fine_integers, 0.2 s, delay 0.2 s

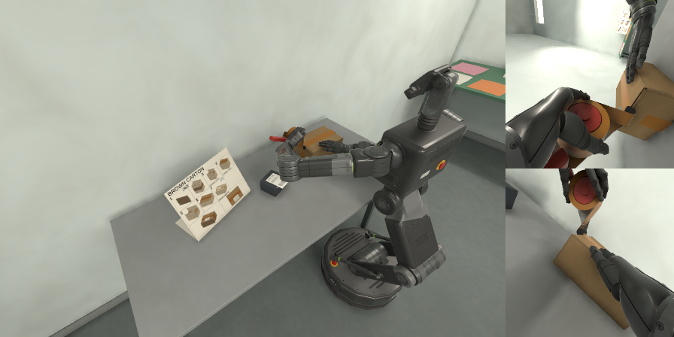R 444 -15 848, 41 16 -90, 85 29 44, 29, tips 55 104 74, 27 143 97, 4 153 102, -18 145 98, -41 125 83. L 557 173 993, 67 -45 -59, 5 82 -57, 96, tips 19 5 125, 23 -106 124, 1 -110 123, -14 -110 121, -27 -103 102. Base. Camera -394 950 1876, 67 -32 -67, -50 -86 -8
44389,-1510,84841,16538,23166,5517,2913,5526,10414,7431,2673,14335,9696,430,15319,10198,-1766,14453,9753,-4054,12515,8253,55704,17309,99337,-2164,22970,-7389,9600,1926,531,12485,2308,-10640,12399,64,-11024,12316,-1407,-10954,12069,-2684,-10347,10200,0,0,0

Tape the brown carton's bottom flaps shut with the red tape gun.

44244,-1593,84002,16728,23442,5119,2552,5520,10386,7430,2674,14120,9896,446,14737,10851,-1669,13931,10294,-4059,12530,8253,55737,17486,98698,-2139,22955,-7350,8408,1222,-3672,12470,1718,-9251,12729,441,-9483,12388,-1214,-9447,12471,-1979,-9940,10310,0,1,-3
